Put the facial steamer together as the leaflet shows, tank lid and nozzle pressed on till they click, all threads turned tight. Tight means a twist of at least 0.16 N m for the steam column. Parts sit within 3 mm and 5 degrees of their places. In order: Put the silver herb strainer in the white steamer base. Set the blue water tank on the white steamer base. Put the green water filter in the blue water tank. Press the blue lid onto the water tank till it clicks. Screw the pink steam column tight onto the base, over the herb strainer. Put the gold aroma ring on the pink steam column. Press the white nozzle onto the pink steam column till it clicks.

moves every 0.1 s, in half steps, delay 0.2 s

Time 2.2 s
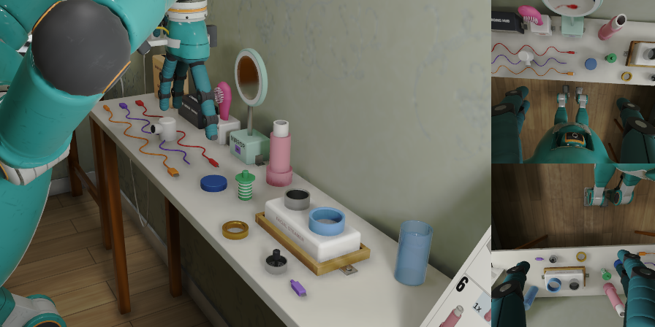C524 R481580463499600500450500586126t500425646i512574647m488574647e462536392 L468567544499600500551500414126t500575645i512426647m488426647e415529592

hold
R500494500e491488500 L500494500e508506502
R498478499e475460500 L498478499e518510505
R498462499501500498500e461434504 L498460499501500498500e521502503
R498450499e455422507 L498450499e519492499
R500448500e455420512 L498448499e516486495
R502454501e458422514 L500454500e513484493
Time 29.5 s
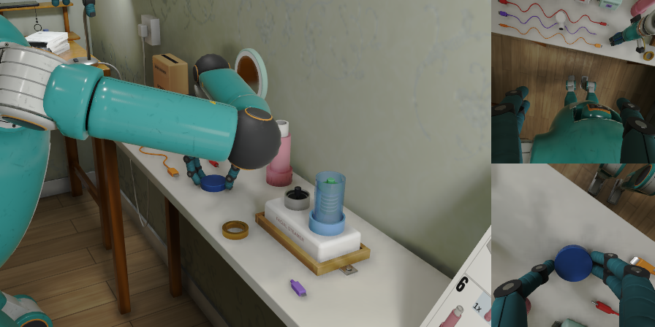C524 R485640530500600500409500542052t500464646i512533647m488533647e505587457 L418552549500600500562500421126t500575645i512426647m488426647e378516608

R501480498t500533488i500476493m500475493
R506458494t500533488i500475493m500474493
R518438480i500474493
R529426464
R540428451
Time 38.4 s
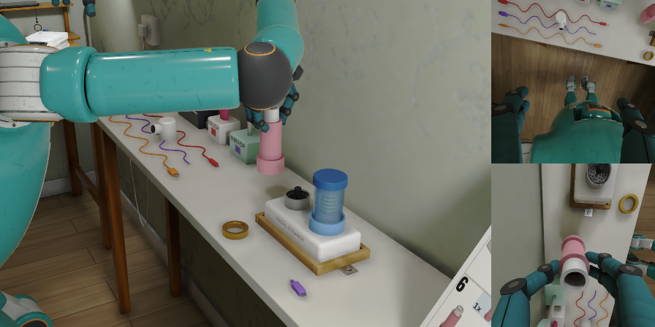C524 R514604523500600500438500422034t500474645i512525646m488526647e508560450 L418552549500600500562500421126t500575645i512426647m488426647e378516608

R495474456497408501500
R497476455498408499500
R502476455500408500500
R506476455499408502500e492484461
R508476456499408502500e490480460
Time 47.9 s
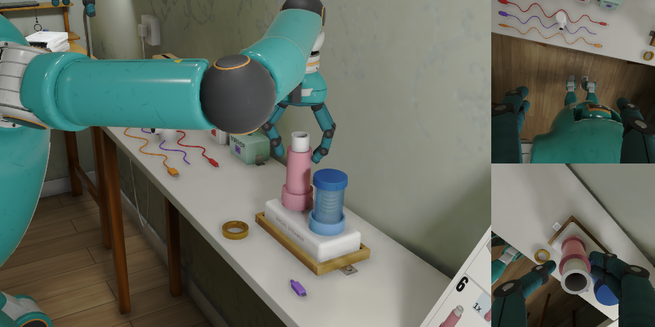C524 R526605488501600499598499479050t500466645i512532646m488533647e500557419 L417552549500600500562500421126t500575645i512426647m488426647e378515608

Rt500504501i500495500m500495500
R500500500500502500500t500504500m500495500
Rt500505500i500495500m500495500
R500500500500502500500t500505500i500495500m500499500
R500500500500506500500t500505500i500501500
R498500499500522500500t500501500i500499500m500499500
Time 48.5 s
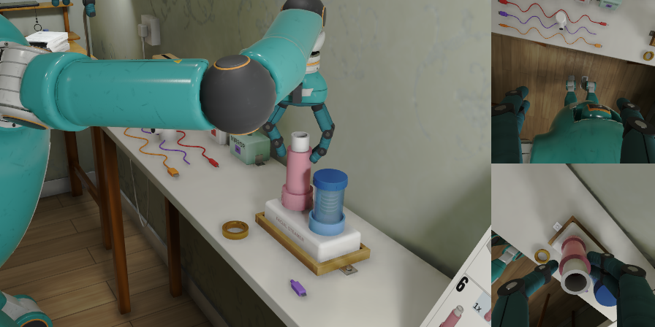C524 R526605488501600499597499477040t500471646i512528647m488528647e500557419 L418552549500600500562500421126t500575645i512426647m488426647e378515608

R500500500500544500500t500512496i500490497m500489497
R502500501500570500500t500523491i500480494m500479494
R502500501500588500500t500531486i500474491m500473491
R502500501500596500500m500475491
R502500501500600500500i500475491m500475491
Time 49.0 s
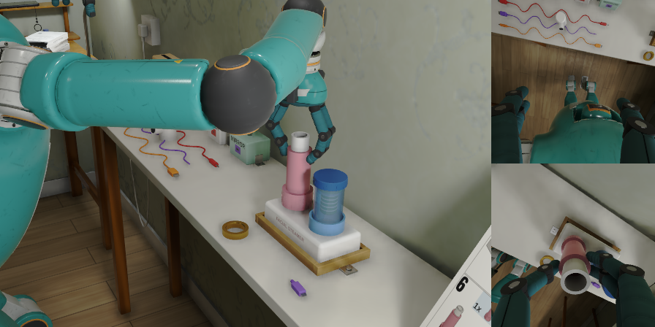C524 R526605488500600499580499441035t500474645i512526646m488526646e501557419 L418552549500600500562500421126t500575645i512426647m488426647e378515608

R500500500500600500500t500530486e501492498
R500500500500598500500
R500500500500598500500
R500500500500600500500
R501500498501600498500
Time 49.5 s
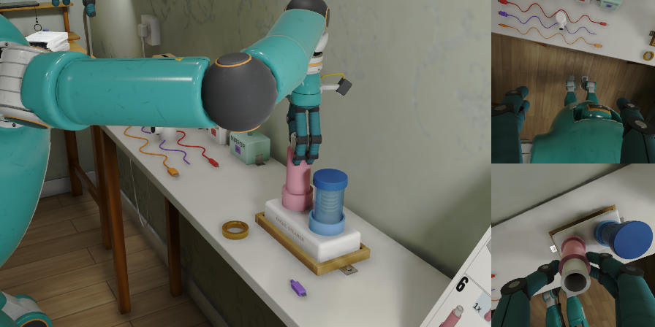C524 R526606488499600498501498400034t500475645i512526646m488526646e501556420 L418552549500600500562500421126t500575645i512426647m488426647e378515608

R501500498501598498500
R501500498500598500500
R501500498502600501500
R499500497500600500500
R499500497500600500500e496492495
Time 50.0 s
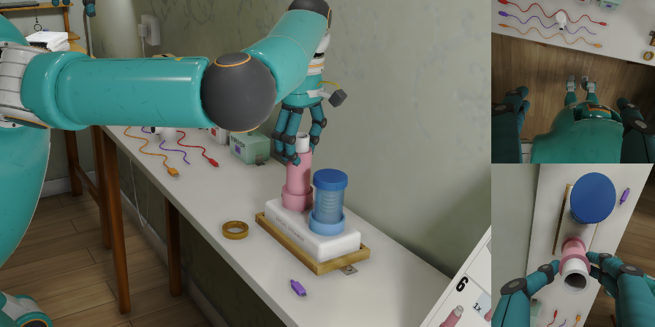C524 R527606488498600499420498439034t500475645i512526646m488526646e500556419 L418552549500600500562500421126t500575645i512426647m488426647e378515608

R498500499500598500500
R498498499501598498500
R498500499501600498500
R498500499500598500500
R498498499500588500500
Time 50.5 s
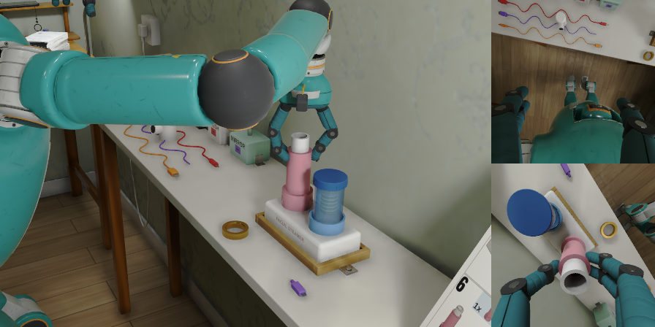C524 R527606488499600501404499528034t500475645i512526646m488526646e499555417 L418552549500600500562500421126t500575645i512426647m488426647e378515608

R498500499500578500500
R498500499500566500500
R498498499500554500500e496488498
R497498501500544500500
R497498501501534498500
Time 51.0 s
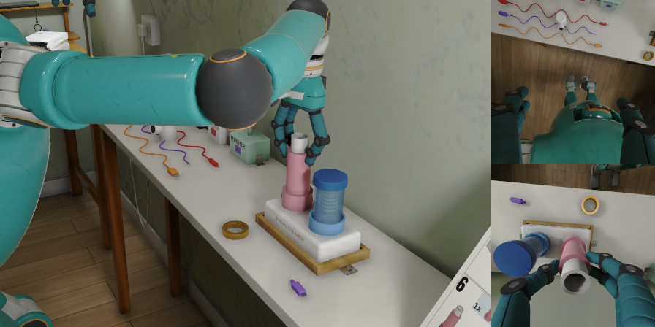C524 R526606487499600502448498585034t500475645i512526646m488526646e499554417 L418552549500600500562500421126t500575645i512426647m488426647e377515608

R500498500501520498500
hold
hold
hold
hold
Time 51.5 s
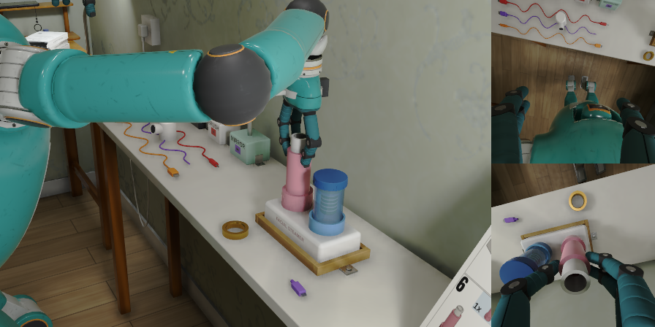C524 R526606487500600502466498594034t500475645i512526646m488526646e499553416 L418552549500600500562500421126t500575645i512426647m488426647e377515608

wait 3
R499496502500516500500
R497496501500528500500
R498498499500522500500
hold
hold
R500496500t500523491i500481494m500481494
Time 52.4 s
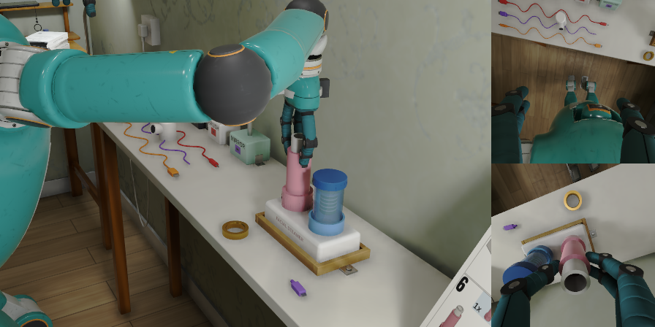C524 R526606487501600502478498598034t500475645i512526646m488526646e499553416 L418552549500600500562500421126t500575645i512426647m488426647e378515608

Rt500508498i500493499m500493499
R500496500500504500500t500499500i500501500m500501500
Rt500498500i500502500m500502500
Rt500497500i500503500m500503500
R500494500t500497500i500504500m500503500
R498478499t500488500i500512500m500511500
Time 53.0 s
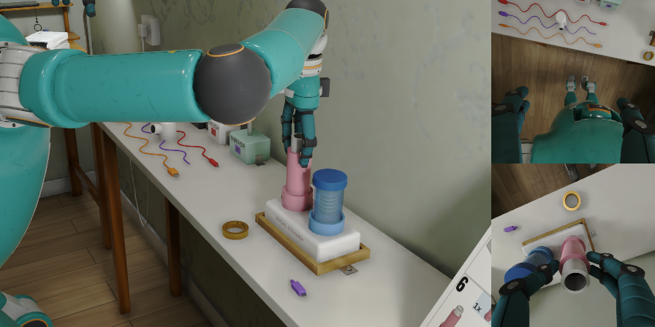C524 R526606487500600502480498598040t500472645i512528647m488529647e499553417 L418552549500600500562500421126t500575645i512426647m488426647e377515608

R498460499497498501500
R497436501497494501500t500491500i500508500
R489428499500488500500
R464462494500480500500
R440510490498472499500
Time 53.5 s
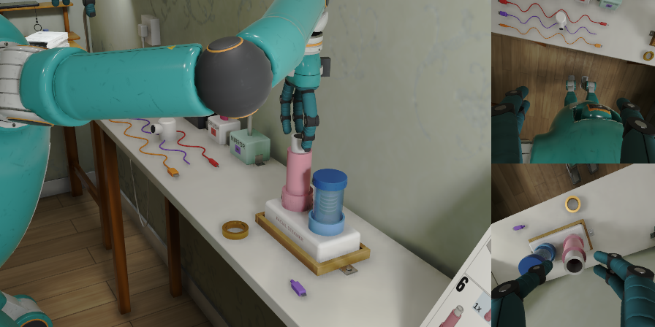C524 R525593487500600501475499597062t500460645i512539647m488539647e499550418 L418552549500600500562500421126t500575645i512426647m488426647e378515608

R435550489498470499500
R441570491499470502500
R448582492499470502500
R451586494500470500500
R455588494500470500500
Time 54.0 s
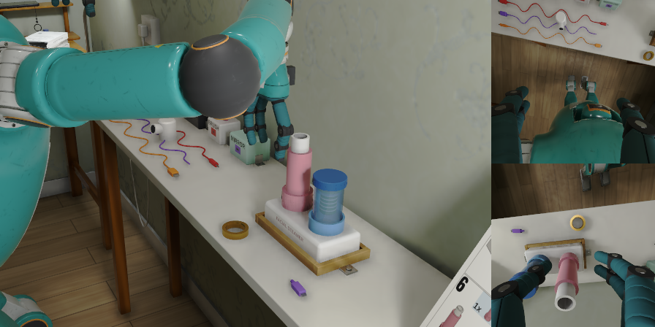C524 R509605484501600500450500587063t500459645i512539647m488540647e495550411 L418552549500600500562500421126t500575645i512426647m488426647e377516608

R460590494499470502500
R466586495499470502500
R472580496500474500500
R483562498498480499500
R492542498498486499500
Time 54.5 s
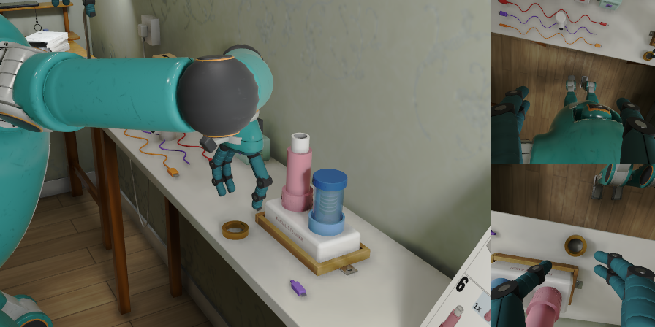C524 R499629483500600500428500570063t500459645i512539647m488540647e495556409 L418552549500600500562500421126t500575645i512426647m488426647e377515608

R498522499
hold
hold
hold
R500512500502500501500t500505500i500495500m500495500
R498526499e499502502
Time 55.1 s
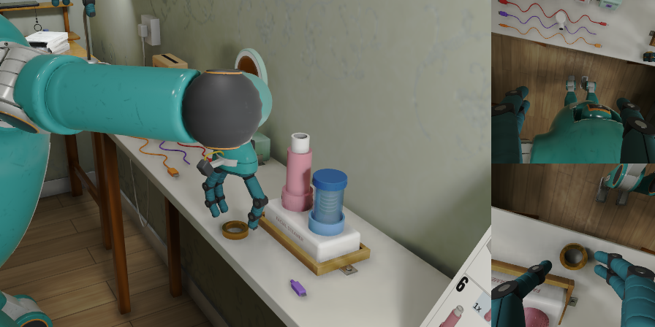C524 R498635483500600499424501565063t500459645i512539647m488540647e496558410 L417552549500600500562500421126t500575645i512426647m488426647e377515608

R499528497t500505500i500495500m500495500
R500520500t500505500i500495500m500495500
R500512500t500505500i500495500m500495500
Rt500505500i500495500m500495500
Rt500505500i500495500m500494500
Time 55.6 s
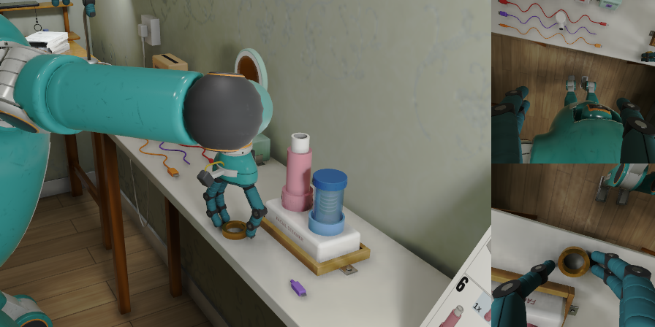C524 R498640483500600500424500565051t500466645i512533647m488534647e496560411 L418552549500600500562500421126t500575645i512426647m488426647e377515608

Rt500505500i500495500m500494500
Rt500501500i500499500m500499500
Rt500505499i500496499m500496499
Rt500509498i500494498m500493498
Rt500512497i500492498m500491498
Rm500492498
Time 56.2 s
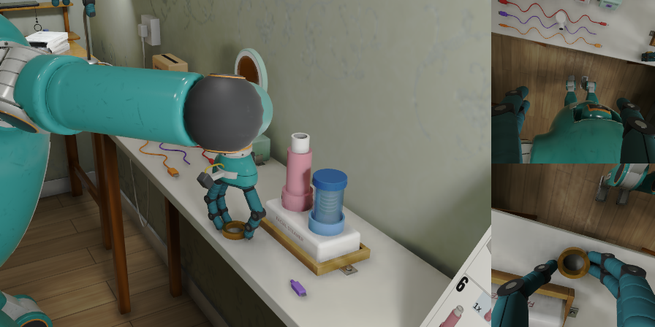C524 R498640482500600500424500565043t500469646i512529647m488530647e496560411 L418552549500600500562500421126t500575645i512426647m488426647e377515608

R500502500t500512497i500491498m500491498
hold
hold
hold
R500480500
R500456500
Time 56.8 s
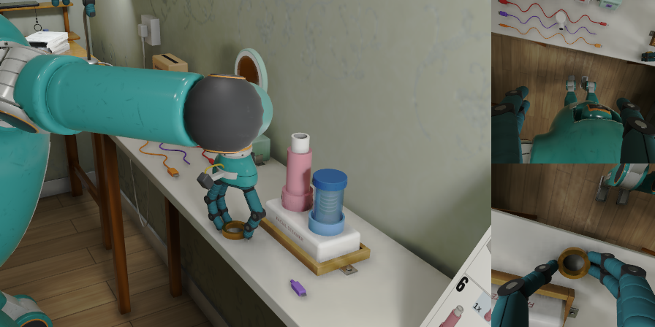C524 R498641482500600500424500565042t500470645i512529646m488529647e496560411 L417552549500600500562500421126t500575645i512426647m488426647e377515608

R503432504
R506414506
R511404509
R515402510
R522404514500498500500
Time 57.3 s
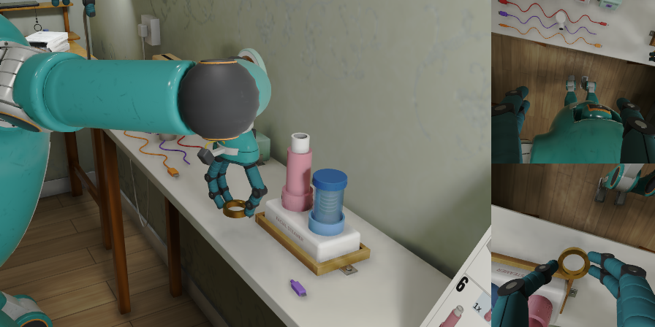C524 R499624483500600500424500565042t500470645i512529646m488529647e494553409 L417552549500600500562500421126t500575645i512426647m488426647e377515608

R529406518
R538410523
R546414525e520494538
R558424527
R567436523500500500500
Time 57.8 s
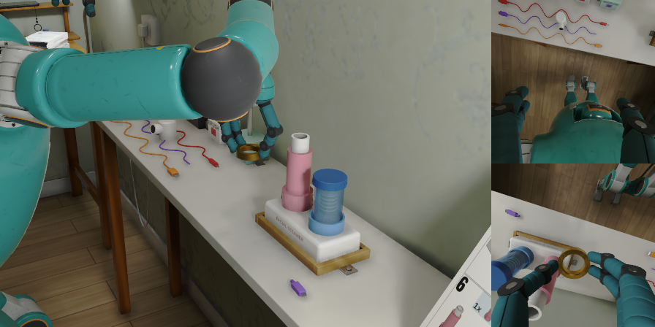C524 R507598488501600500423500564042t500470645i512529646m488529647e497550415 L417552549500600500562500421126t500575645i512426647m488426647e378516608

R573468508
R571502491
R548522479
R522524476
R506514485
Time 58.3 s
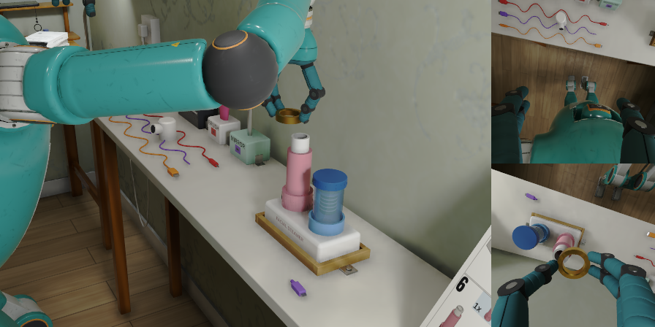C524 R525589490500600500423500564042t500470645i512529646m488529647e501551422 L418552549500600500562500421126t500575645i512426647m488426647e378516608

R500506496
hold
R500500500
R500500500
R500506500
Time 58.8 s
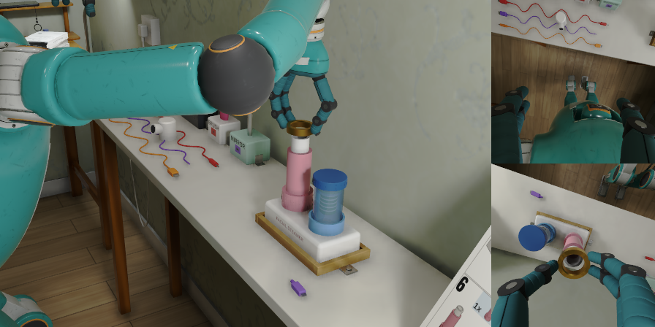C524 R526592488500600500423500564042t500470645i512529646m488529647e500551420 L418552549500600500562500421126t500575645i512426647m488426647e378516608

R500514500
R501516498
R501514498501498498500
R500516500
R500520500500500500500
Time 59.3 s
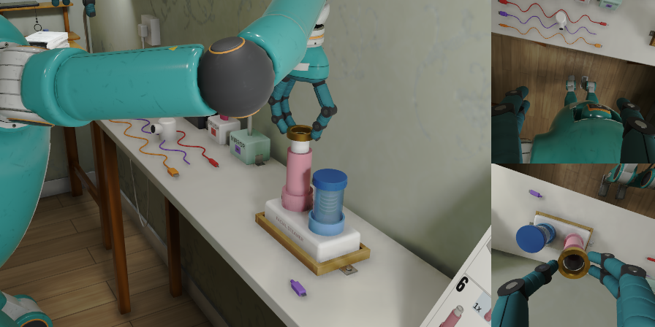C524 R527595488501600501423500564042t500470645i512529646m488529647e500552419 L418552549500600500562500421126t500575645i512426647m488426647e378516608

R500522500
R499522502
R500516500
R500510500
hold
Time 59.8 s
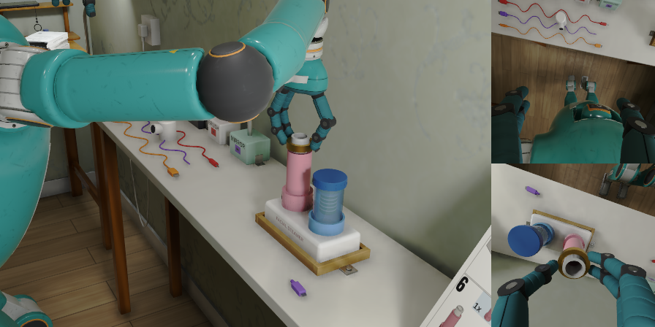C524 R526600488501600500423500564042t500470645i512529646m488529647e499553418 L418552549500600500562500421126t500575645i512426647m488426647e378516608

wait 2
Rt500506499i500496499m500495499
Rt500501500i500499500m500499500
Rt500498500i500502500m500502500
Rt500497500i500503500m500503500
Rt500496500i500504500m500504500
R500494500t500493500i500508500m500508500
R500476500t500493500
R499456502
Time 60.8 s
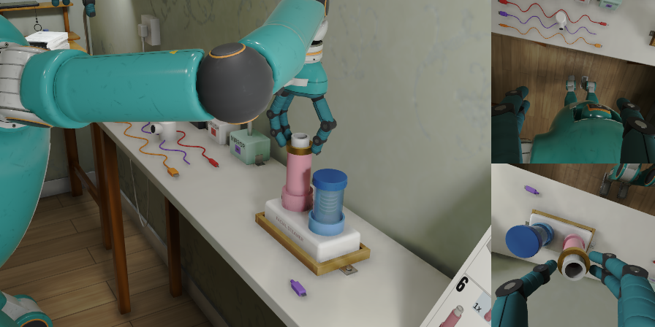C524 R526600488501600500423500564049t500466646i512532647m488533647e499553418 L418552549500600500562500421126t500575645i512426647m488426647e378516608

R491434511
R483422527500498500500
R468432551500496500500i500501500e516480550
R452452571499496502500e515466561
R443472583499496502500e513466567
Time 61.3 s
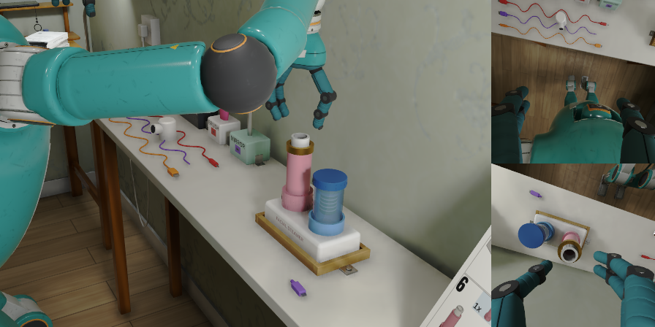C524 R524585492501600501422500563061t500460645i512538647m488539647e502550425 L418552549500600500562500421126t500575645i512426647m488426647e378515608

R443488587e513478571
R443502587500496500500e511484575
R442508589e509492578
R443514587500496500500e507498579
R443520587
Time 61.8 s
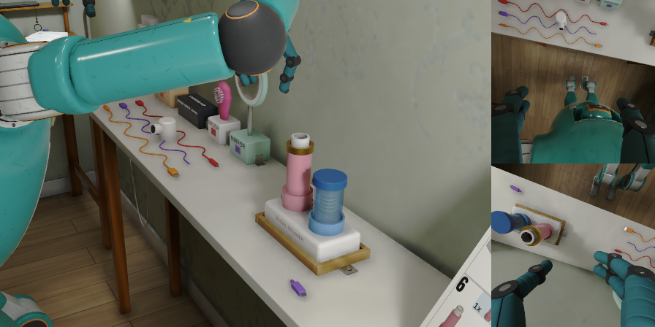C524 R508580515501600500420501560061t500460645i512539647m488539647e505543445 L418552549500600500562500421126t500575645i512426647m488426647e378515608

R444522586502496501500
R444524586
R444528586500496500500
R444530586
R445534584502496501500
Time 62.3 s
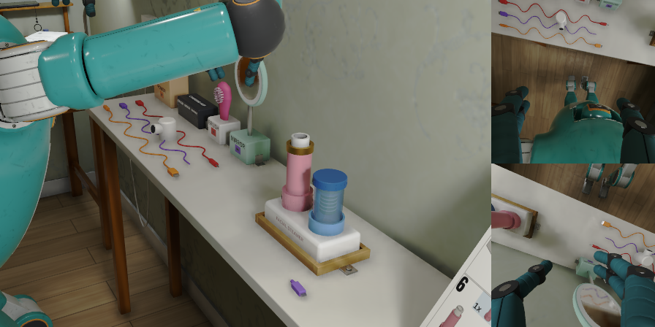C524 R493586538501600500418501558061t500460645i512539647m488539647e504545469 L418552549500600500562500421126t500575645i512426647m488426647e378516608

R446536582
R446538582500498500500
R447538580500496500500
R447542580
R448544579503496499500
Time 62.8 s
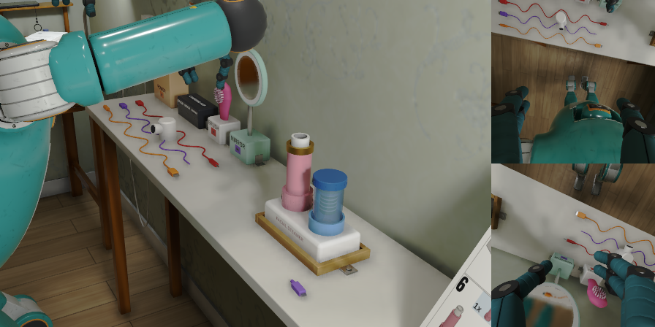C524 R477596561500600499417501555061t500460645i512539647m488539647e496550492 L418552549500600500562500421126t500575645i512426647m488426647e378516608

R448546579503496499500
R449548577500496500500
R449552577500496500500
R452556574
R457560565503496499500
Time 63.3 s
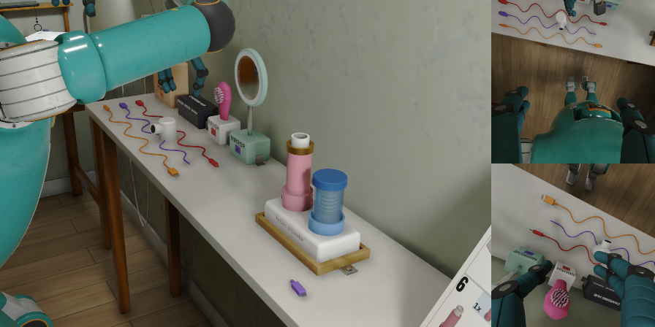C524 R463608582500600499415501552061t500460645i512539647m488539647e481556513 L418552549500600500562500421126t500575645i512426647m488426647e378516608

R463562555
R475554537
R488540518502498501500
R496522507
R501508503500500500500
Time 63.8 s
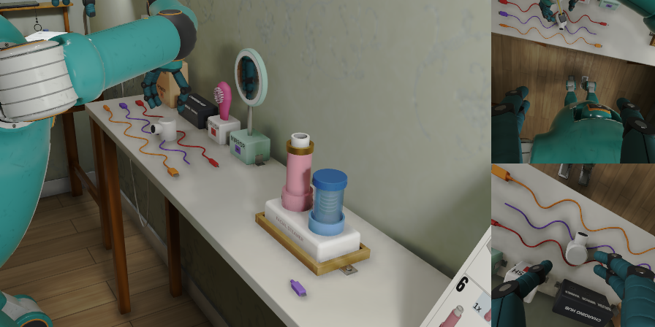C524 R453624597500600499414501550061t500460645i512539647m488539647e467564523 L417552549500600500562500421126t500575645i512426647m488426647e378516608

hold
hold
R496512498t500504500i500496500m500496500
R496526498503500499500t500505500i500495500m500495500
R496532498t500505500i500495500m500495500
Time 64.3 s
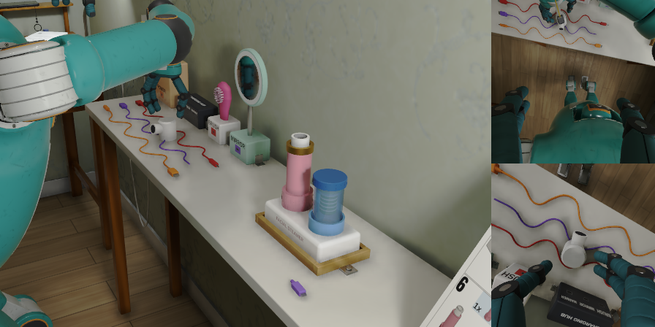C524 R453626597500600500413500550061t500460645i512539647m488539647e466565524 L417552549500600500562500421126t500575645i512426647m488426647e378516608

R501530498t500505500i500495500m500495500
R500524500t500505500i500495500m500495500
R500514500t500505500i500495500m500494500
R500506500t500505500i500495500m500494500
R500502500t500505500i500495500m500494500
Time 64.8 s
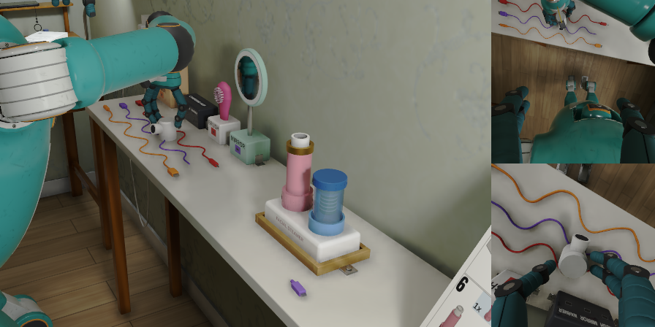C524 R452633597500600501413500550047t500468646i512532647m488532647e467569523 L418552549500600500562500421126t500575645i512426647m488426647e378516608

Rt500505500i500495500m500494500
Rt500500499i500495500m500499500
Rt500507498i500496499m500494498
Rt500520494i500487496m500485495
R501498498t500531488i500479493m500477492
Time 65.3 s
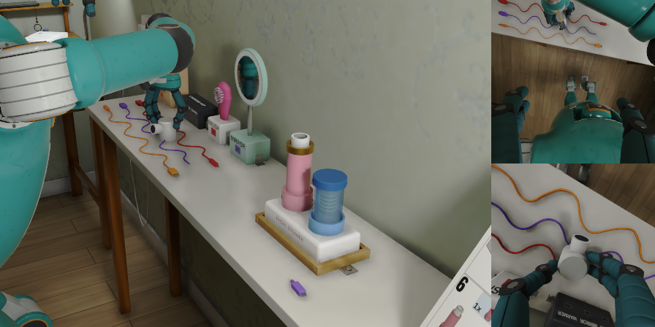C524 R452634597500600501413500550039t500470645i512526647m488527647e467569523 L417552549500600500562500421126t500575645i512426647m488426647e378516608

R503480495t500533486i500477492m500475491
R509458489500502500500i500476491m500474491
R522442469i500475491
R535434449500504500500
R546434434
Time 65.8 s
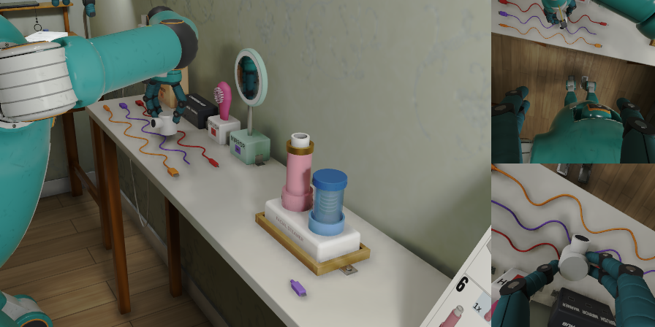C524 R454626593501600501414500551035t500473645i512526646m488526647e472565520 L417552549500600500562500421126t500575645i512426647m488426647e378516608

R549440427499504502500
R551444423499504502500
R551448423497504501500
R553452420498504499500
R553454420500504500500
